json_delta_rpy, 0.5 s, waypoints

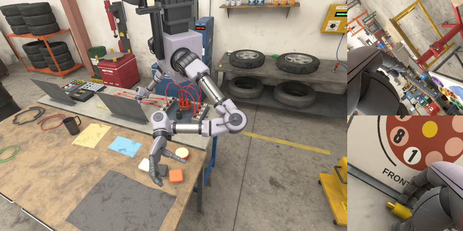R 249 -407 20, 6 15 -99, 79 60 14, 32, tips 15 24 125, 23 70 126, 5 73 126, -11 40 65, -27 38 59. L 318 585 446, -25 95 -18, -93 -19 30, 96, tips 15 12 123, 26 -105 124, 5 -106 125, -16 -106 122, -40 -102 103. Base. Camera 439 971 1019, -29 -74 -61, -90 42 -8

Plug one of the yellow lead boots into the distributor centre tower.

{"right": {"position": {"x": -0.6, "y": -4.4, "z": 23.7}, "grip": 0.32, "thumb": {"thumb_x": 0.1, "thumb_y": 0.2, "thumb_z": 0.1}, "index": {"index_x": 0.1, "index_y": -0.5, "index_z": 0.1}, "middle": {"middle_x": 0.0, "middle_y": -3.0, "middle_z": 0.0}, "ring": {"ring_x": -0.1, "ring_y": 0.1, "ring_z": 0.0}, "little": {"little_x": -0.1, "little_y": 0.1, "little_z": -0.6}}, "left": {"position": {"x": -0.3, "y": 0.1, "z": 0.0}}, "base": {"forward": -0.1, "left": 0.0, "turn_left": 0.0}}
